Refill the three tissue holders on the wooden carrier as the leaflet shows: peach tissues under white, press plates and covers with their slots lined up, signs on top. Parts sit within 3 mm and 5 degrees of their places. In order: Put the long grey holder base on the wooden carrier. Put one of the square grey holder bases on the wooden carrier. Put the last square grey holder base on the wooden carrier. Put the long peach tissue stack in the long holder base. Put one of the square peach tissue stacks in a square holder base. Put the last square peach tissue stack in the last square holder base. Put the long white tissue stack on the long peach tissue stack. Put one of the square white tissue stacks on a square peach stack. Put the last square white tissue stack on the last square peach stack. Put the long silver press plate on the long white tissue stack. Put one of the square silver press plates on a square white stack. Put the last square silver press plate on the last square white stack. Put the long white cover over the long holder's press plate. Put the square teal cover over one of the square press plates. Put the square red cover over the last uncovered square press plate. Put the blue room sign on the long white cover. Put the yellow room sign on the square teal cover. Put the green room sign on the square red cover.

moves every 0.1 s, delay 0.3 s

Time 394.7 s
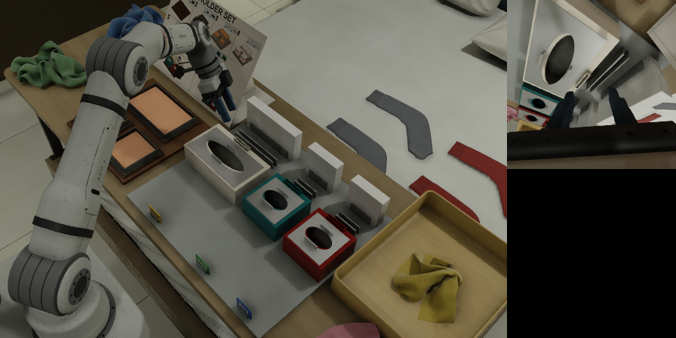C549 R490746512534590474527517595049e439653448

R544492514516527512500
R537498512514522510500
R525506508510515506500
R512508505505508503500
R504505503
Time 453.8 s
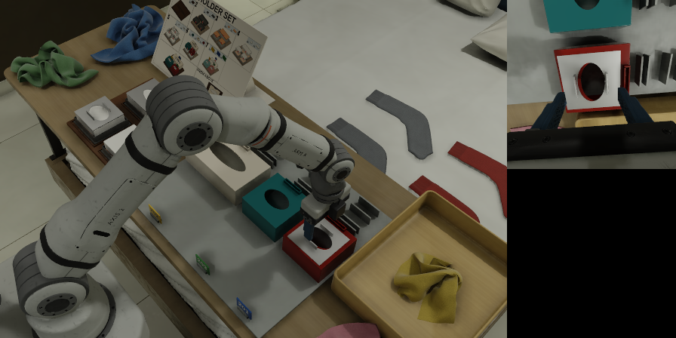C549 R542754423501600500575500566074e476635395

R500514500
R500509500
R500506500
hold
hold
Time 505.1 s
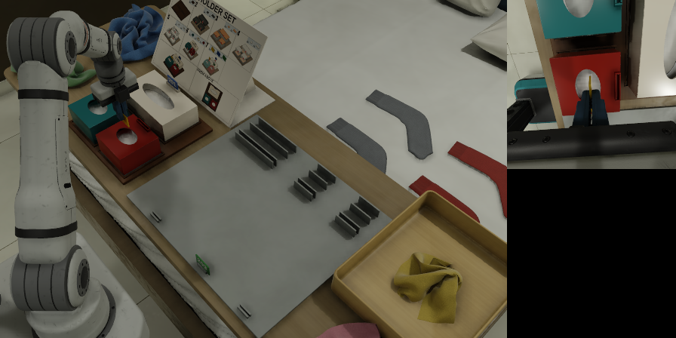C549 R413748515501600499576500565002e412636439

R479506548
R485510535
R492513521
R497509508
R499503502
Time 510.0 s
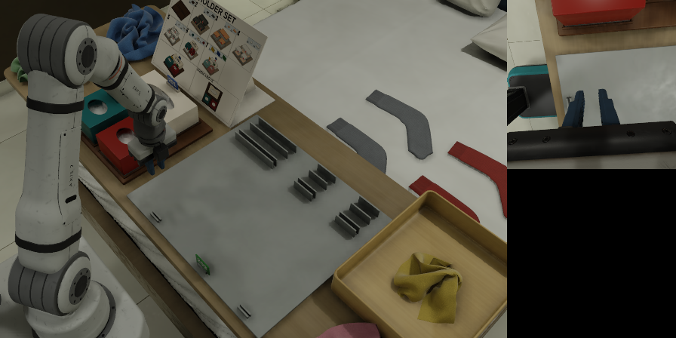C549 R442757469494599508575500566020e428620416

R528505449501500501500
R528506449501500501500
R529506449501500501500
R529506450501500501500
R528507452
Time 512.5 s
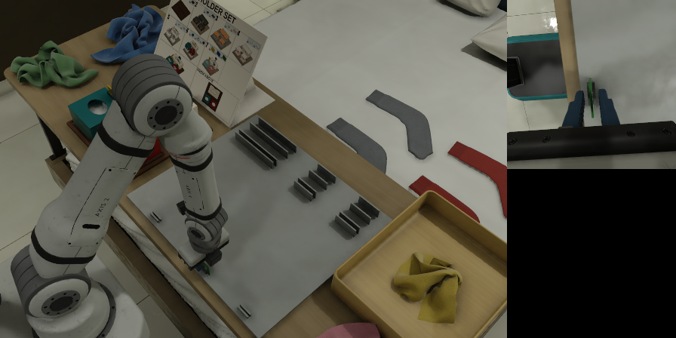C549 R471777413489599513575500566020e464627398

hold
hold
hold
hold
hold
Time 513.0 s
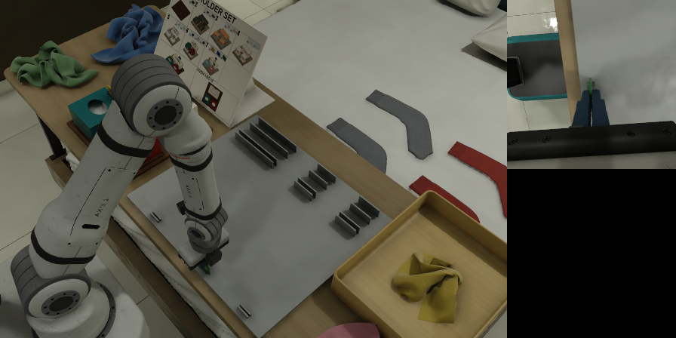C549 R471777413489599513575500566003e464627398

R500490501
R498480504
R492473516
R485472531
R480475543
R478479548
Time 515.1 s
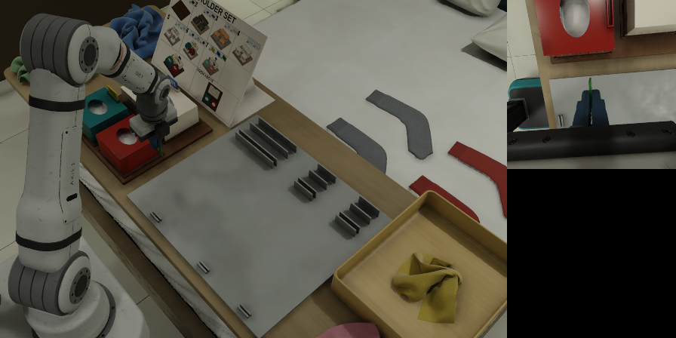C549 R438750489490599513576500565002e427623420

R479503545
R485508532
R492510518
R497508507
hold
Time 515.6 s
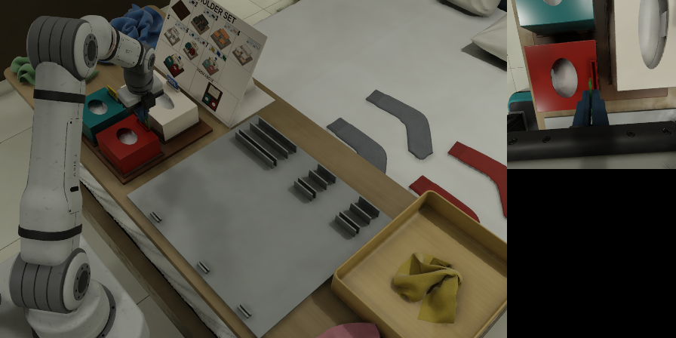C549 R427751514489599513576500565002e422633434

hold
hold
hold
hold
R500500500
R500502500501499501500
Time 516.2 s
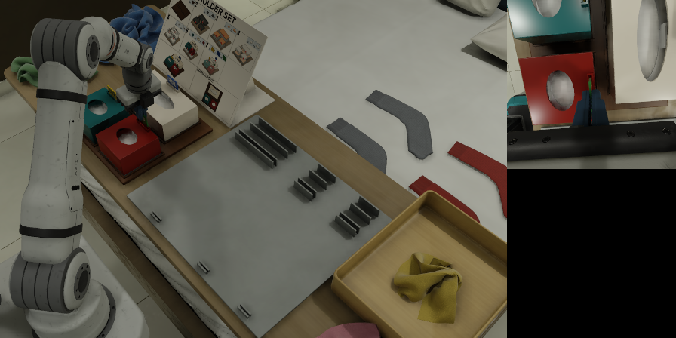C549 R426753517489599513576500565002e421636438

R499504500
R500505500
R500505500
R500506500
R500506499
R500506500
R500504500
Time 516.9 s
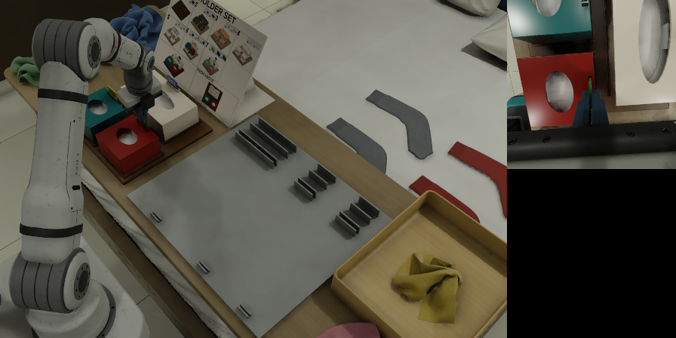C549 R426755517488598514575500566002e422637439

hold
hold
hold
R500500500501500500515
hold
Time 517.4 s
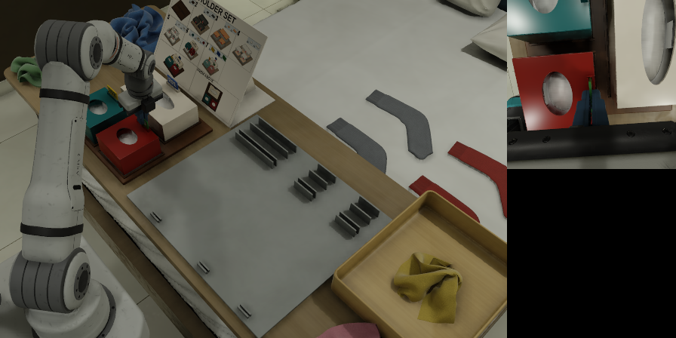C549 R426758517488598514575500566002e422638440

R500500500500500500500
hold
hold
hold
hold
hold
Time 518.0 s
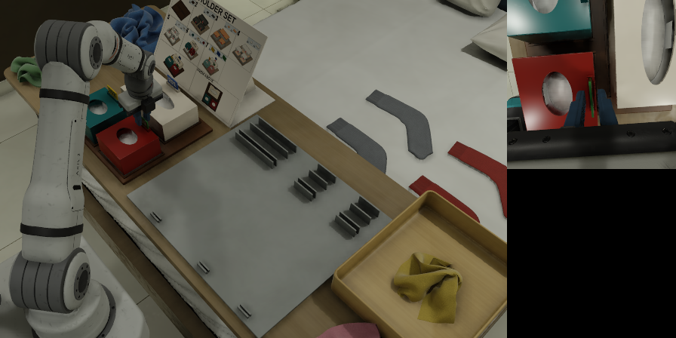C549 R426758517488598514575499566017e422638440

R500491499
R500481498
R502469490499500499500
R504465480497500498540
R507464469496500497540
R510467460495500496540
R511469455494501495535
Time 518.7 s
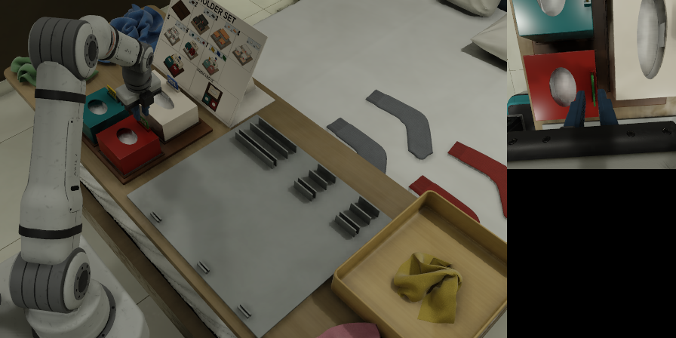C549 R426749515489599513575499566017e421634436

R511470455494501495500
R510473457494500495500
R509478461495500495500
R507490471496500496500
R504500482497500498500
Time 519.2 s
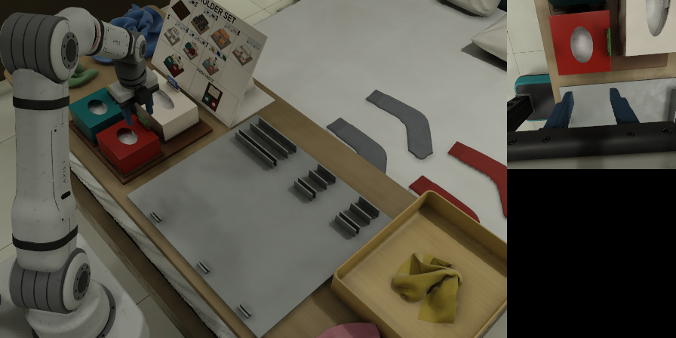C549 R431733495496600505576499565056e420621419

R502504492
R501502498
hold
hold
hold
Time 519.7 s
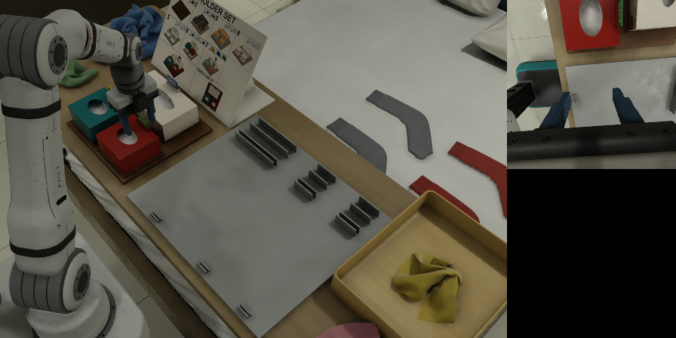C549 R433730484500600500575500566060e419616410

R501503509
R503506521
R506511536
R507514547
R508515553
R508516556
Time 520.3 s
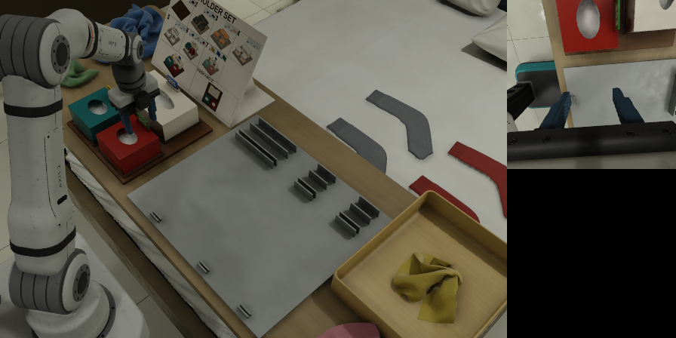C549 R434731488501600500575500566060e419618413

R509516556
R509517556
R509516556
R509516556
R508517554
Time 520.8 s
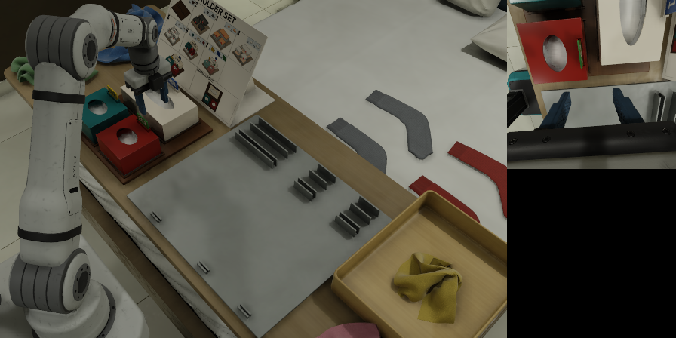C549 R438739513500600499575500566060e423633434

R507518548
R505518534
R503516519
R501510508
hold
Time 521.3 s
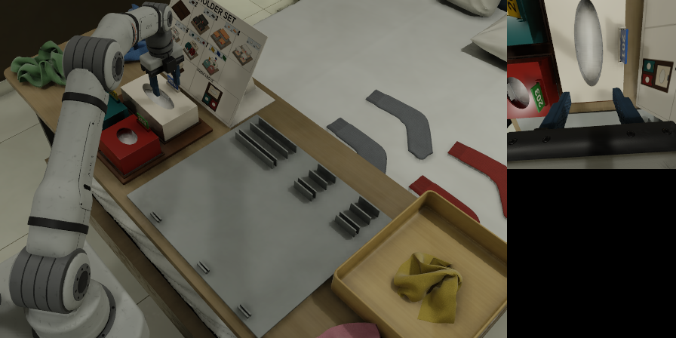C549 R443747540500600499575500566060e426658454

hold
hold
hold
hold
R500506500
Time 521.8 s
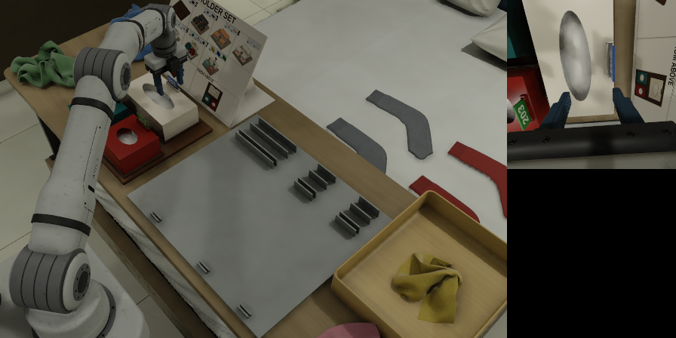C549 R444752545501600500576500566060e427666458

R500512500
R499517500
R499515501
R498511501
R498506502
R498502503
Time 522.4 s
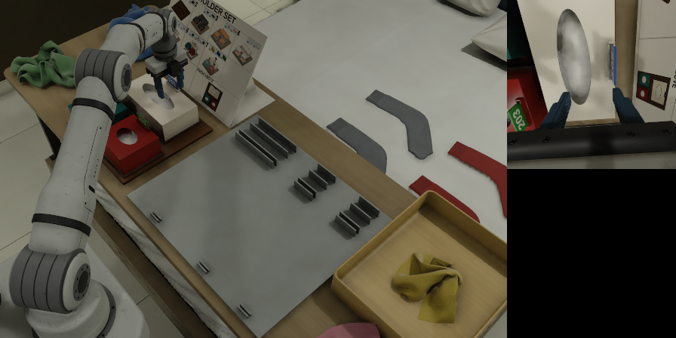C549 R444756545501600500576500566060e427667458

R498499503
R498499502
R499499500
R502496497
R503489496
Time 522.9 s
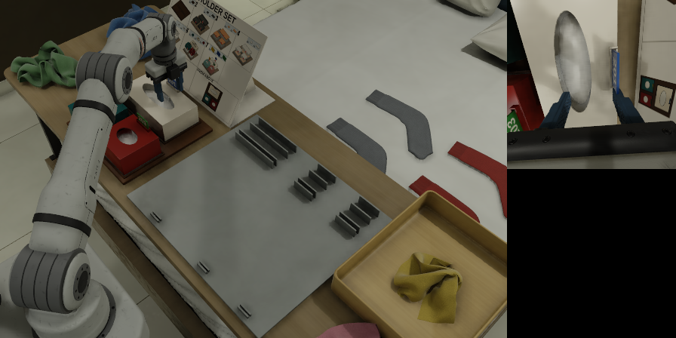C549 R443759546501600500575500566060e427670460

R501477495
R494470495
R476475492
R459487488
R448496486
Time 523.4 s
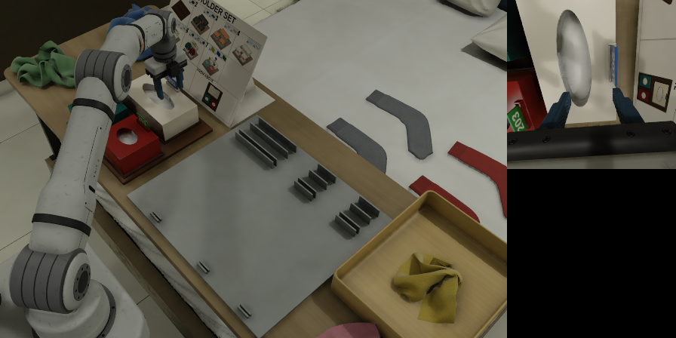C549 R443755545501600500576500566060e427667458

R447498486
R447499485
R448500485
R451501486
R457503488
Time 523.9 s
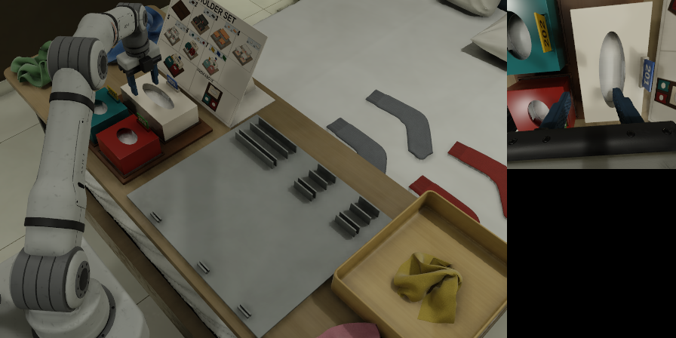C549 R424748540501600500575499566060e417655454

R471509492
R485512496
R496510499
hold
hold
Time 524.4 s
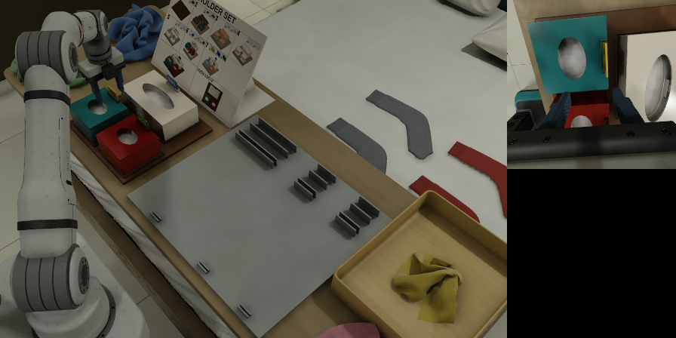C549 R402749535501600500575499566060e406650450

hold
hold
R500506500
R500512500
R499517500
R499515501
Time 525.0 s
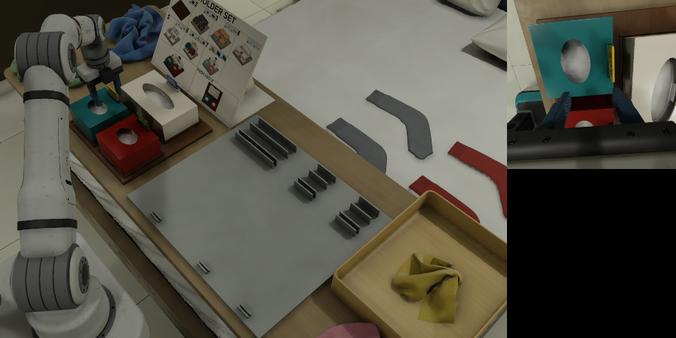C549 R401752534501600500575499566060e405651451

R498510501
R498505502
R498502502
R498500502
hold
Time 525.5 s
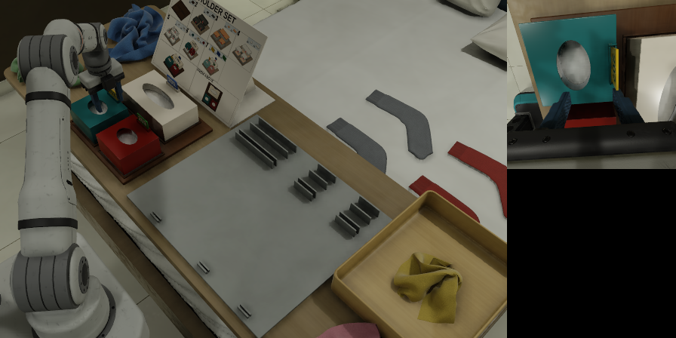C549 R400758535501600500575500566060e405655453

hold
R502495498
R504488496
R505475493
R507466490
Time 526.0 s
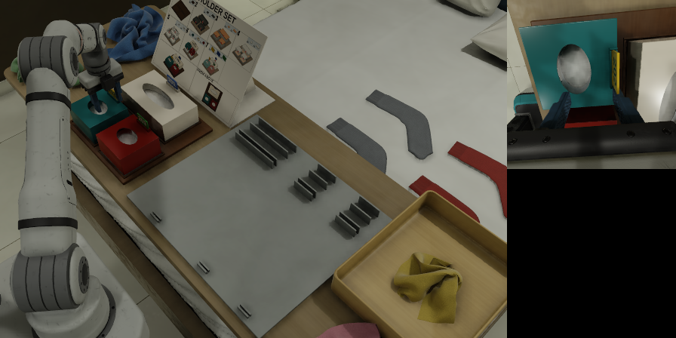C549 R399759535501600500575500566060e405655454

R515465478
R524473464
R530480456
R531483454
R531484454
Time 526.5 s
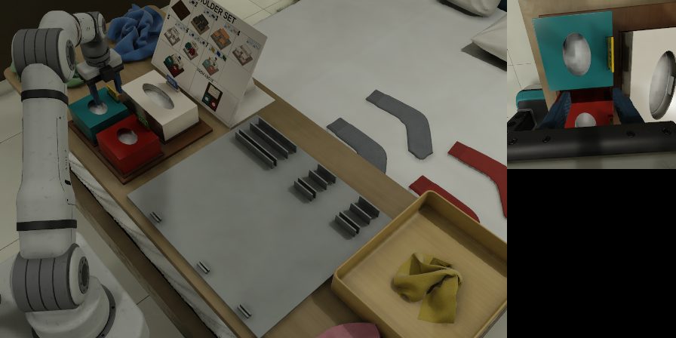C549 R403747531501600500575499566060e407646447

R532484454
R532484454
R531485454
R529485456
R527486460
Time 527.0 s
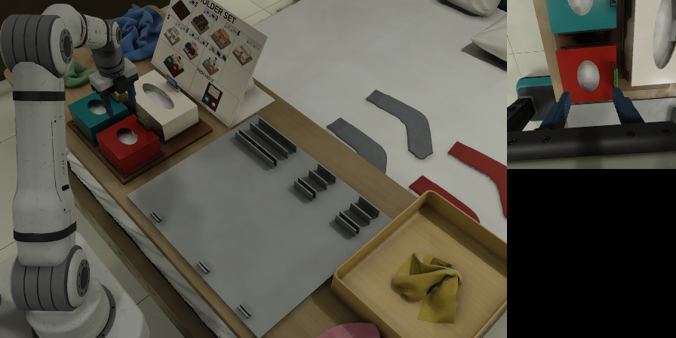C549 R418738508500600501575499566060e414628429

R521489469
R515493479
R507497490
hold
R500500500
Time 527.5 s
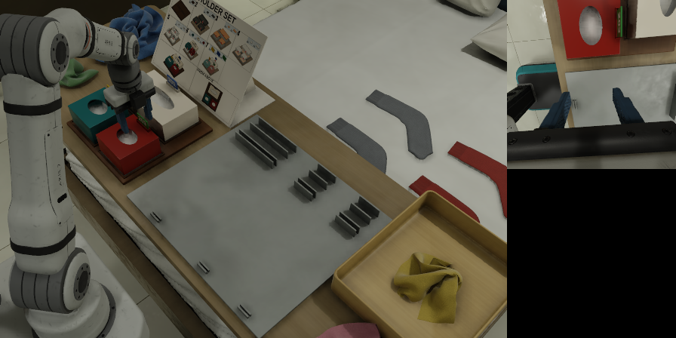C549 R431731487500600501575499566060e418617412

hold
hold
hold
hold
hold
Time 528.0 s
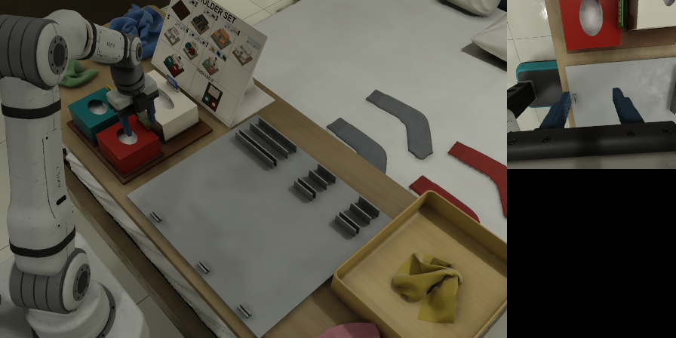C549 R433730484500600500575500566060e419616410

hold
hold
hold
hold
hold
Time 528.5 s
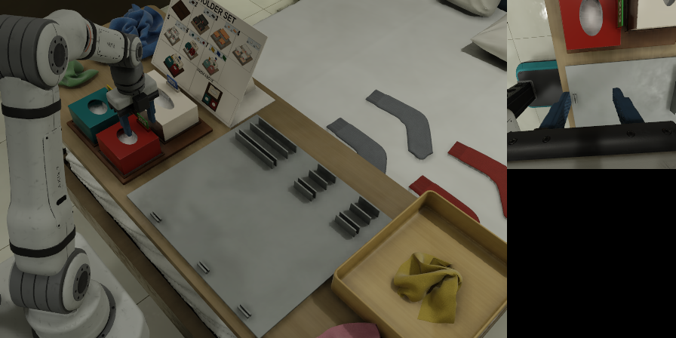C549 R433730484501600500575500566060e419616410

done
